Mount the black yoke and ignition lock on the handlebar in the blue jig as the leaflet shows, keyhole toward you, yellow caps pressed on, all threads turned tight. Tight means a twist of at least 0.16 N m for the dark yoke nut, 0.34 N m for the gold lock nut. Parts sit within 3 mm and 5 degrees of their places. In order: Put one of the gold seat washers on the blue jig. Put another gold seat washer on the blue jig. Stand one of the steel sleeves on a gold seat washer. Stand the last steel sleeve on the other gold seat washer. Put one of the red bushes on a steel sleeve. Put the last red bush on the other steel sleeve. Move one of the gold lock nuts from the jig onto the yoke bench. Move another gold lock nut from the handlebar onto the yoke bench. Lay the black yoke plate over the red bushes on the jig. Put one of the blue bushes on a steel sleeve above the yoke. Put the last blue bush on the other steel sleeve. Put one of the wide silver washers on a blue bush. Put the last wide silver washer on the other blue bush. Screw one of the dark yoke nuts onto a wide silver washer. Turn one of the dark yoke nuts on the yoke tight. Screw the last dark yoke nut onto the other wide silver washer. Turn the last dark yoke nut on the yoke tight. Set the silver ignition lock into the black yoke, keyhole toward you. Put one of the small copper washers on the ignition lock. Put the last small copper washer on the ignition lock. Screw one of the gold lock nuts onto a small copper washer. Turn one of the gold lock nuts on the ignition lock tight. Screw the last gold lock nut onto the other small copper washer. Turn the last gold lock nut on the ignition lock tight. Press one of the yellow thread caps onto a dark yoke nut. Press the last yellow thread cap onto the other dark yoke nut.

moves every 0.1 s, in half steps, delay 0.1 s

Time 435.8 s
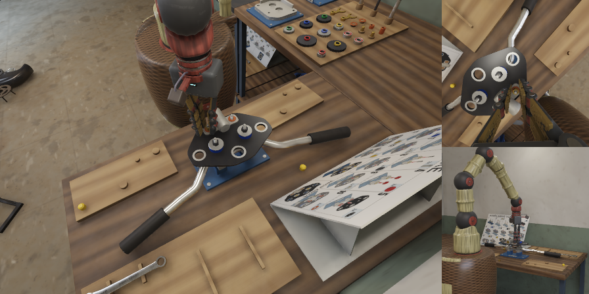C554 R486609345500600500403500525018e469465415

hold
R498498501
R498496501500500498490
hold
R500496502500502500500
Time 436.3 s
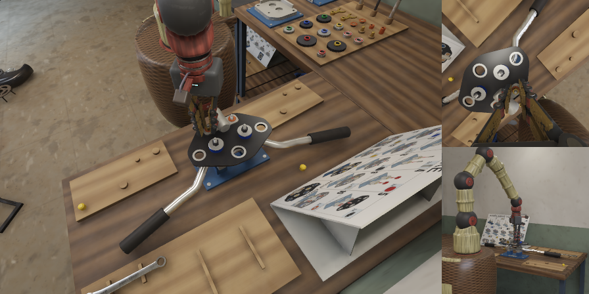C554 R486609345500600500402500520018e469465415

hold
R500498502
R500498502498504500500
R500498502498512500500
R498498501500542500500
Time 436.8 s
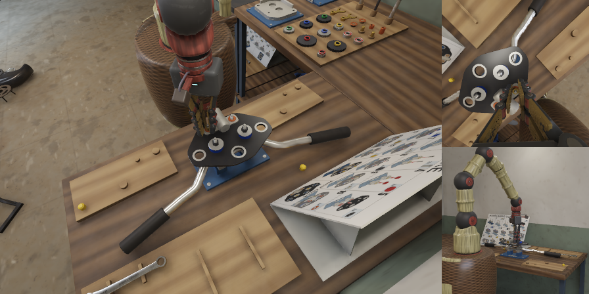C554 R486609345500600500403500523013e469465415

R495498503500576500500
R493498504500596500500
R493498504500600500500
R494498507500600500500
R494498507498594500500
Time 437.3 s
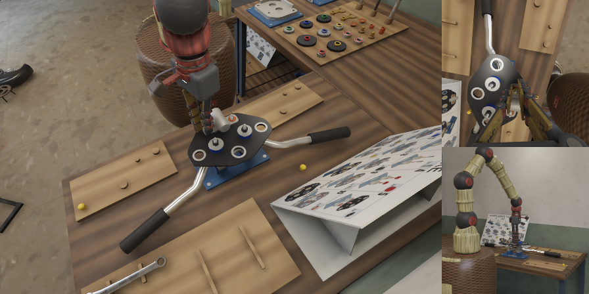C554 R485609346500600500440500580013e469464416

R497498505500562500500
hold
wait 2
R498498500500500500510
R498498500500500500505
R498498500498498500500
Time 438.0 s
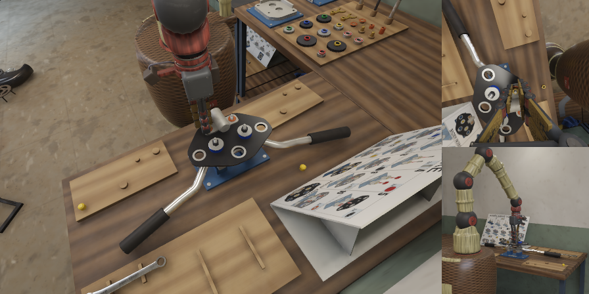C554 R484609346500600500472500596013e469464416

R500498500498488500500
R500498500500456500500
R502496499500424500500
R503496497500406500500
R504498499500402500500
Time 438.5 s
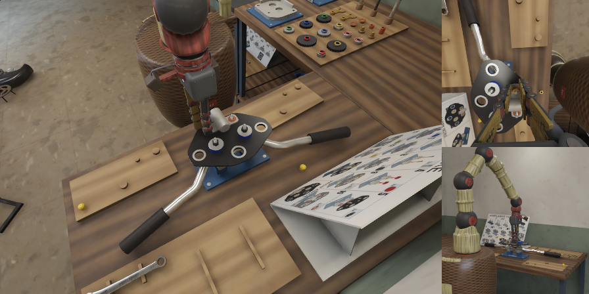C554 R485609346500600500446500584018e469464416

R504498499500402500500
R506498499500408500500
R504496501500442500500
R500496502500476500500
R498496501
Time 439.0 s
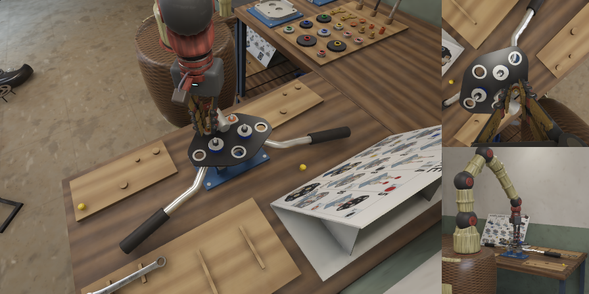C554 R486609345500600500403500522018e470465415

hold
R500498502500502498482
hold
hold
hold
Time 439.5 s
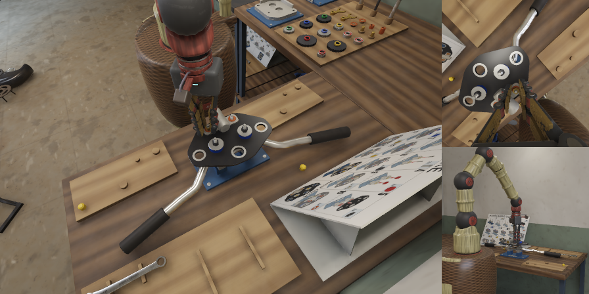C554 R486609345500600500402500521018e469465415

hold
R500496500
hold
hold
R500496500500502500500
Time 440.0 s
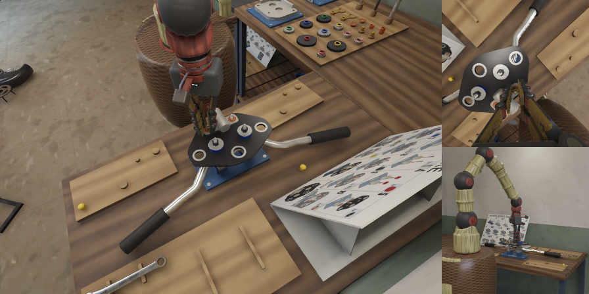C554 R486609345500600500402500521013e469465415

R500496500500510500500
R498496501498520500500
R498496501498528500500
R498496501498528500500
R498496501500522500500
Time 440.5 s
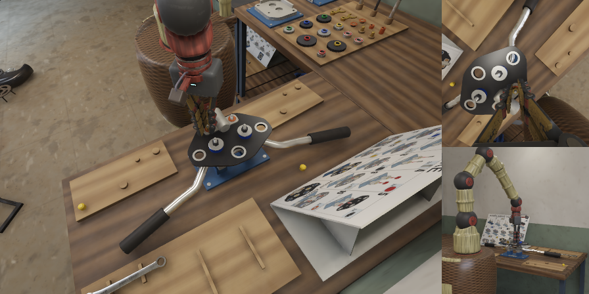C554 R486609345500600500405500532013e469465415

R498496501500516500500
R498496501500512500500
R500496500500512500500
R498496500500512500500
R498496500498512500500
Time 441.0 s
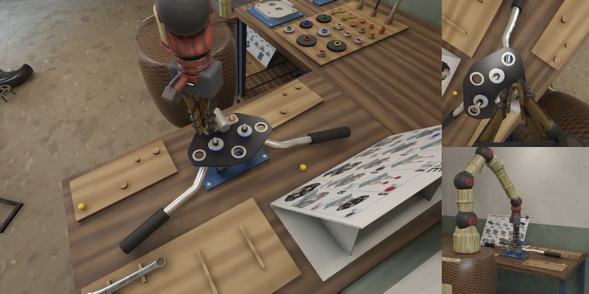C554 R486609345500600500410500544013e469465415

R498496500498510500500
R498496500500510500500
R498496500500512500500
R498496500498512500500
R498496500498512500500
